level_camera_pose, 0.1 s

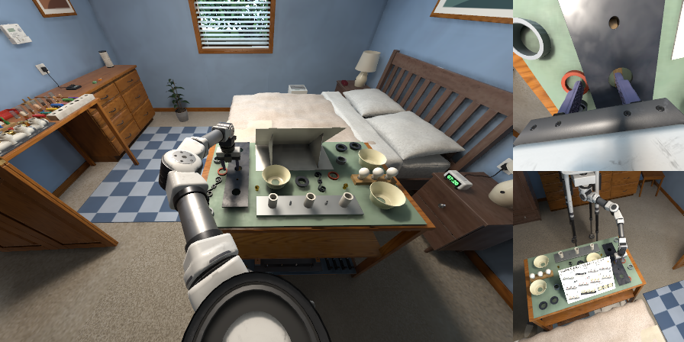R -133 618 643, 1 100 0, 100 -1 1, 58. Base. Head 0 45. Camera 660, 0 71 71, 100 0 0
R467655411501600500600499501058 B500500500 E500500

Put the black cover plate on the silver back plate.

R467655411501600500600499501018
